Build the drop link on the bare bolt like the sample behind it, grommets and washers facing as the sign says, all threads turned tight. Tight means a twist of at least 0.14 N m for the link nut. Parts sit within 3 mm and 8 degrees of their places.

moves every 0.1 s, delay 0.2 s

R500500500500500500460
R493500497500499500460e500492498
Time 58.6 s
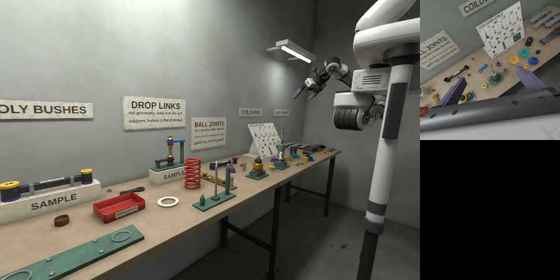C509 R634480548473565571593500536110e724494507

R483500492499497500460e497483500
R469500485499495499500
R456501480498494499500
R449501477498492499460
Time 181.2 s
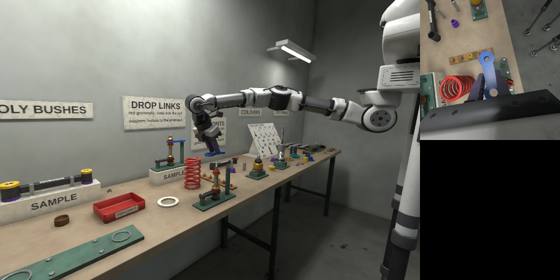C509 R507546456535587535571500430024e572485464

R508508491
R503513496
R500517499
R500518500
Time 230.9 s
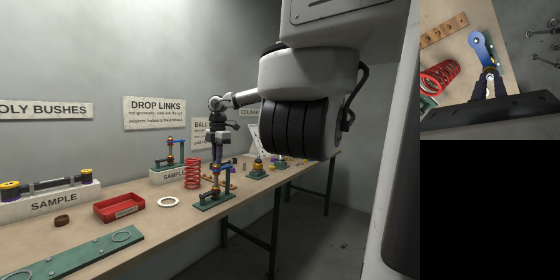C509 R508553443500600501542501409016e584475398

hold
hold
R500501499
R500500499499501500510
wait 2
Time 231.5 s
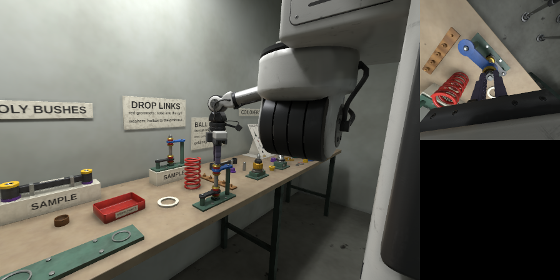C509 R508553443500600501525501403016e584474398

hold
R501500500500496500500
R501500500500477500500
R500500500500457500500
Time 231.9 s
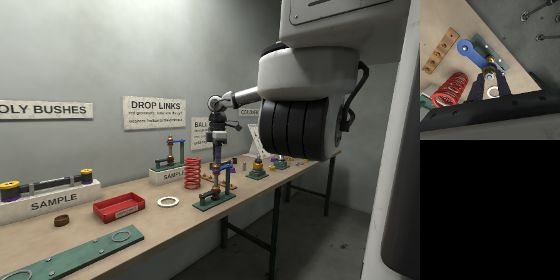C509 R508553443500600500524500403026e584474398

R499500500500447500500
R500500500500445500500
R500500500500445500500
R500500500499445500500
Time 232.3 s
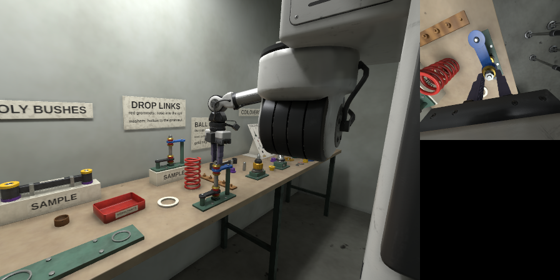C509 R508553443500600501575500434026e585479399

R500500501500444500500
R500501501500444500500
R500500500500445500500
R500500500500445500500
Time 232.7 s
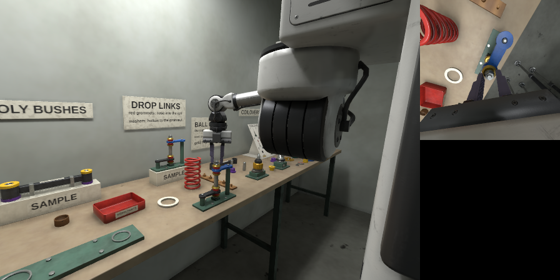C509 R508553443500600500600500509026e586483399

R500500500500444500500e502513502
R500500500500444500500
R500500500500445500500
R500500500500445499500
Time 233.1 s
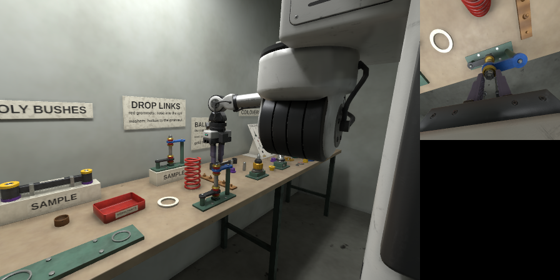C509 R508553443500600500570500572026e587487400

R500500500499445500500
R500500500499445500500
R500500500500445500500
R500500500500444500500
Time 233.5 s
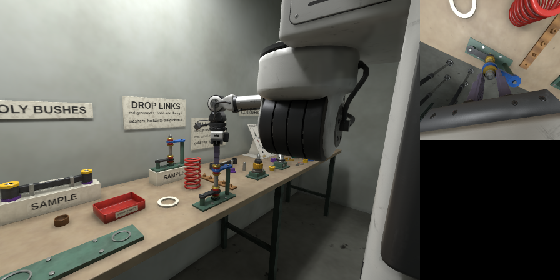C509 R508553443500600500487500599026e588491400

R500500500500444500500
R500500500500445500500
R500500500500445500500
R500500500499444499500
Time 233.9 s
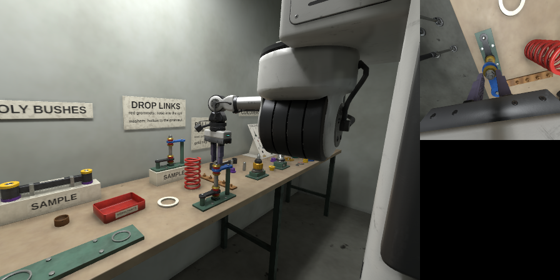C509 R508553443500600501419500559026e588493401

R500500500499444499500
R500500500500445500500
R500500500500445500500
R500500500500448500500
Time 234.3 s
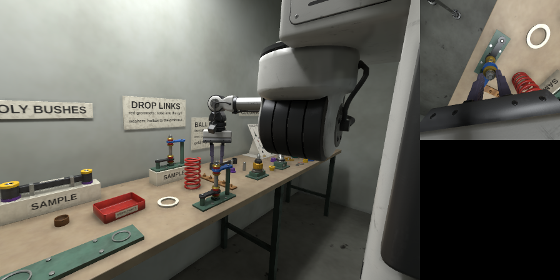C509 R508553443501600500402501483026e588495401

R499501500500467500500
R500501500500487500500
R500500500
R500499500500500500474
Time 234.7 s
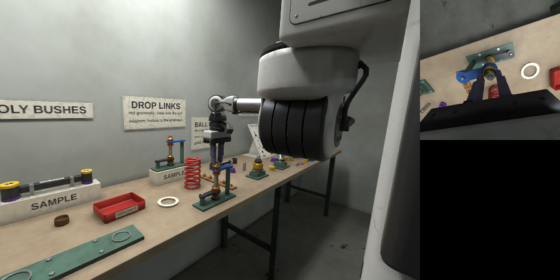C509 R508553443500600501428501431026e588497401

hold
R500500500
hold
hold
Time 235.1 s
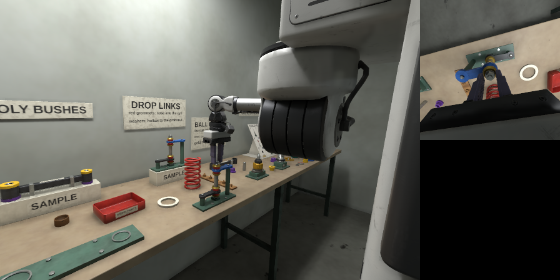C509 R508553443500600501428501430019e588496401

hold
R500500500500504500500
R500500500500523500500e500501500
R500501500500543500500
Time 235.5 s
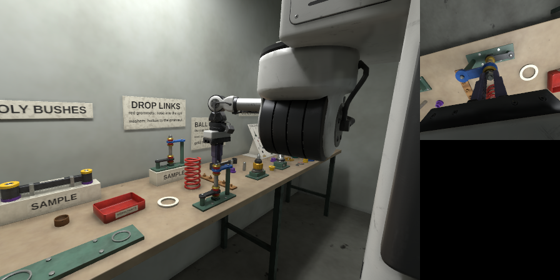C509 R508553443500600501427501432016e588496401

R500501500500553500500
R500501500500555500500
R500501500500555500500
R501501500500556500500
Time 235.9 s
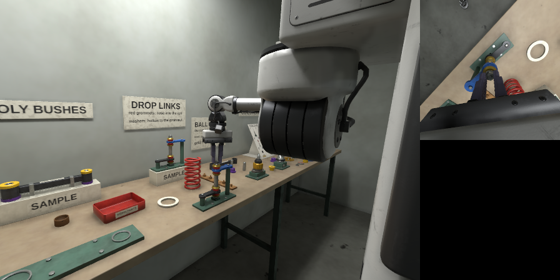C509 R508553443500600500400500494016e588495401

R501501500501556500500
R501501500501555500500
R501501500500555500500e499496500
R501501500500556500500
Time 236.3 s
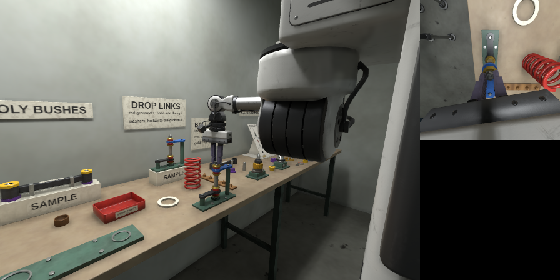C509 R507553443500600501420500560016e588493401

R501501500500556500500
R501501500500555500500
R501501500500555500500
R501501499500556499500
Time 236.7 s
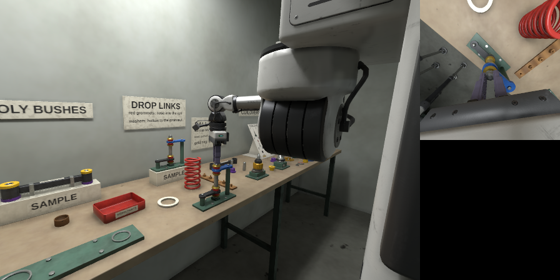C509 R507553443500600500488500599016e587491401

R501501499500556499500e500494499
R501501499500555500500
R501501499500555500500
R501501499500556499500
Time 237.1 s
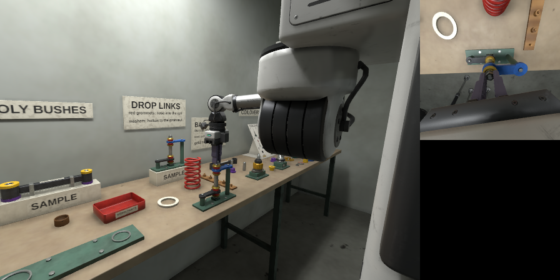C509 R507553443500600500571500571016e587487400

R501501499500556499500
R501501499500555499500
R501501499500555499500
R501501499500556500500
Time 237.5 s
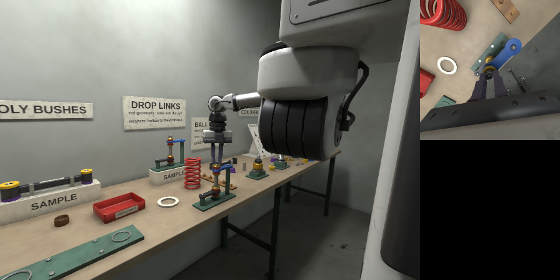C509 R508553443500600500600500498016e586483400

R501501499500556500500e498491498
R501501499500555499500
R501501499500555499500
R501501499500552500500
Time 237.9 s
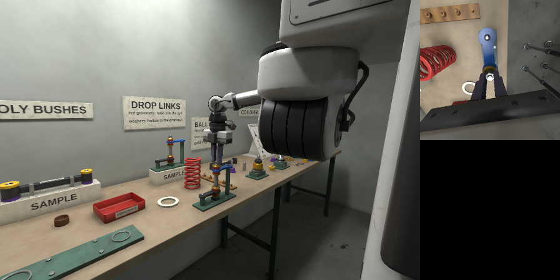C509 R508553443500600500568500426016e585478399

R501501499500533500500
R500501499500513499500
hold
hold
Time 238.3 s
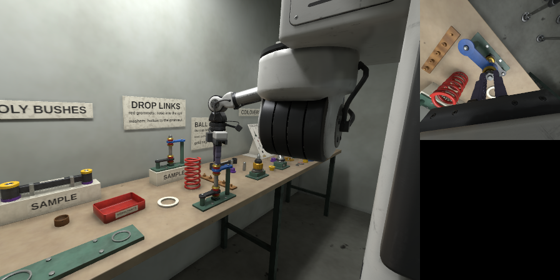C509 R508553443500600501525501403016e584475398

R501501499500499500510
hold
hold
hold
R500500500499496500500
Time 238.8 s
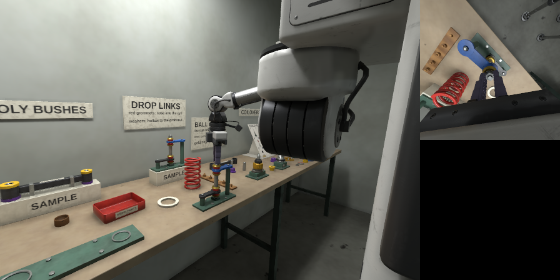C509 R508553443500600501524501403026e584475398

R499500500499478500500
R499500501500457500500
R500500500500447500500
R500499500500445500500e505515502
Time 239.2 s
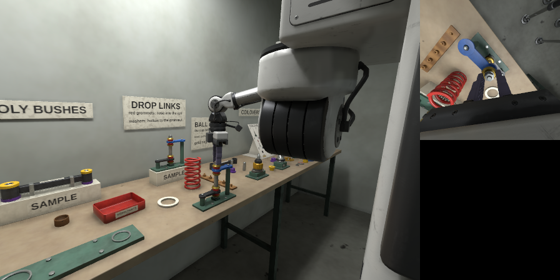C509 R508553443500600500544500410026e584477399

R500500500500444500500
R500500500500444500500
R500500500500445500500
R500500500499445500500
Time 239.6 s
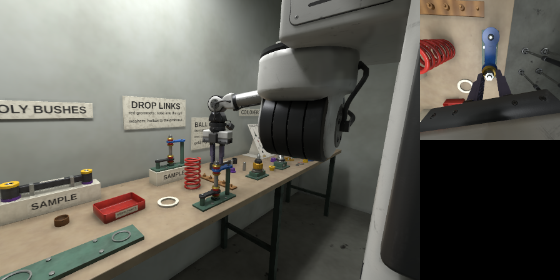C509 R508553443500600500592500460026e586481399

R500500500499445500500
R500500500500445500500
R500500500500444500500
R500500500500444500500
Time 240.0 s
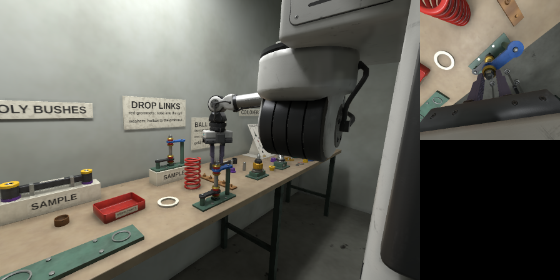C509 R508553443500600500588500547026e587486400

R500500501500445500500
R500500500500445500500
R500500500499445500500
R500500500499444500500
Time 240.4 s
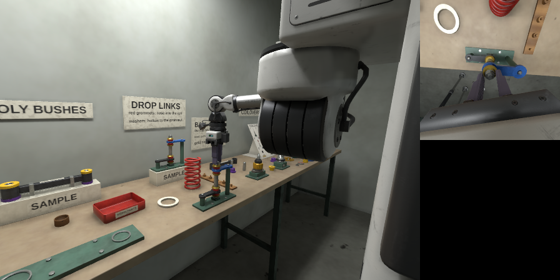C509 R508553443500600501527499596026e588489400

R500500500500444500500
R500500500500445500500
R500500500500445500500
R500500500500445500500
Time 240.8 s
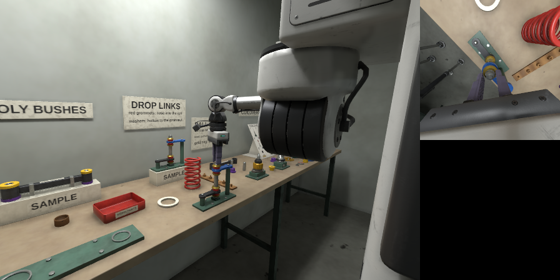C509 R508553443500600501449500586026e588492401

R500500500499444500500
R500500500499444500500
R499500500500445500500
R500500500500445500500
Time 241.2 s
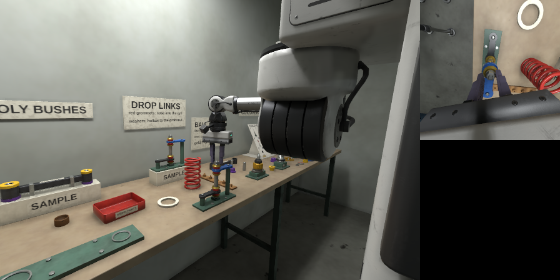C509 R508553443500600500403500523026e588495401

R500500500500445499500
R500501500500448500500e500509501
R500501500500467500500
R500500500500487500500
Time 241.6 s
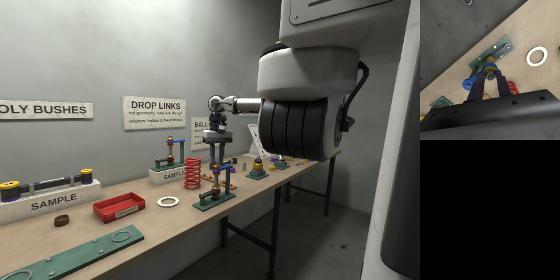C509 R508553443500600500416501446026e588497401

hold
R500500500500500500474
hold
hold
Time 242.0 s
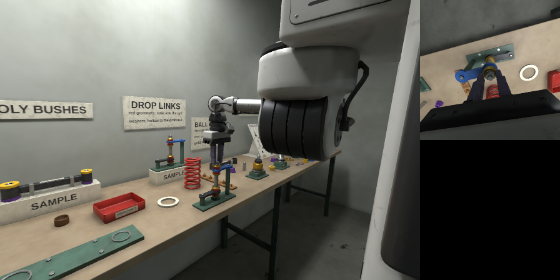C509 R508553443500600500428500430026e588498401

hold
hold
hold
R500500500500504500500
R500500500500523500500
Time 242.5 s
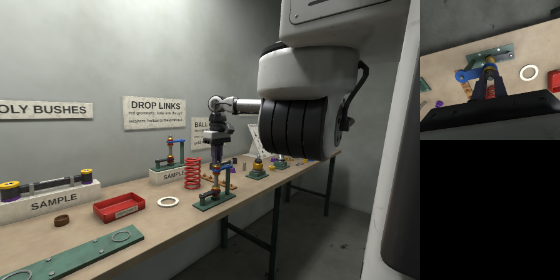C509 R508553443500600500428500430016e588498401

R500500500500543500500
R500500500500553500500
R500500500500555500500
R500500500500555500500
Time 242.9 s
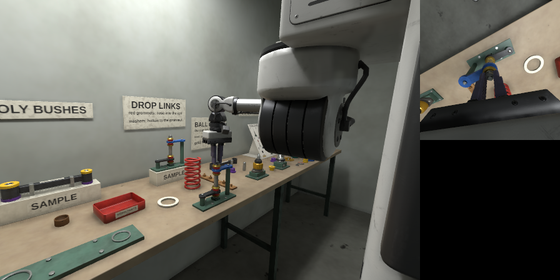C509 R508553443500600500406500465016e588497401

R501500500501555500500
R501500500501556500500
R501500500500556500500
R501500500500555500500
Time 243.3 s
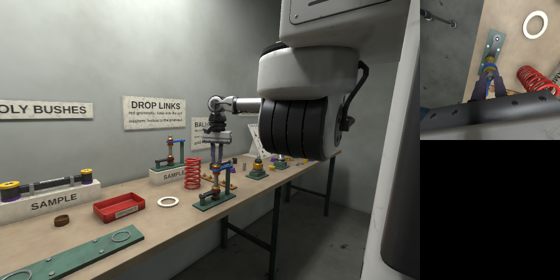C509 R507553443500600501410500543016e588494401

R501500500500555500500
R501500500500556500500
R501500500500556500500e500496499
R501500500500555500500
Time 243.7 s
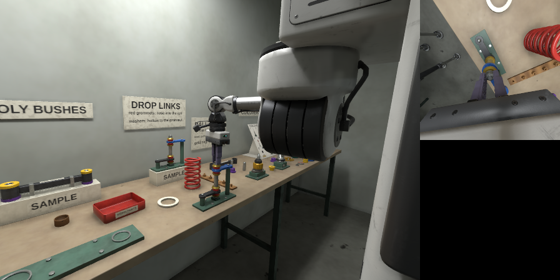C509 R507553443500600500468500595016e588491401

R501500499500555499500
R501500499500556499500
R501500499500556500500
R501500499500556500500
